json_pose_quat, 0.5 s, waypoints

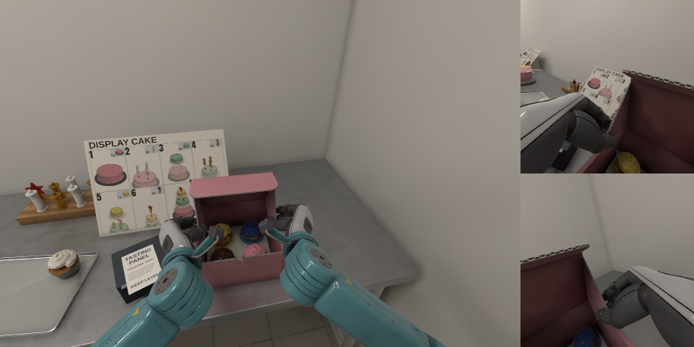R 540 -114 1026, 73 44 -53, 57 -81 12, 5, tips 14 35 124, 22 59 128, 5 52 124. L 538 70 1026, 74 -41 -53, -55 -83 -12, 5, tips 14 -37 125, 21 -60 127, 5 -53 126. Base. Head -9 35. Camera 133 -14 1444, 81 -13 -57, -15 -99 0
{"right": {"position": [0.540, -0.114, 1.026], "rotation": [0.097, -0.826, -0.291, -0.473], "gripper": 0.005, "thumb": [0.014, 0.035, 0.124], "index": [0.022, 0.059, 0.128], "middle": [0.005, 0.052, 0.124]}, "left": {"position": [0.538, 0.070, 1.026], "rotation": [0.088, 0.829, -0.282, 0.474], "gripper": 0.005, "thumb": [0.014, -0.037, 0.125], "index": [0.021, -0.060, 0.127], "middle": [0.005, -0.053, 0.126]}, "base": [0.000, 0.000, 0.000], "head": [-0.155, 0.608]}

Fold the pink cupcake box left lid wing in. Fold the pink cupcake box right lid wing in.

{"right": {"position": [0.531, -0.115, 0.986], "rotation": [0.097, -0.808, -0.316, -0.488], "gripper": 0.000, "thumb": [0.016, 0.051, 0.120], "index": [0.020, 0.040, 0.120], "middle": [0.005, 0.050, 0.123]}, "left": {"position": [0.529, 0.070, 0.987], "rotation": [0.090, 0.813, -0.304, 0.488], "gripper": 0.000, "thumb": [0.014, -0.056, 0.118], "index": [0.021, -0.044, 0.121], "middle": [0.005, -0.045, 0.123]}}
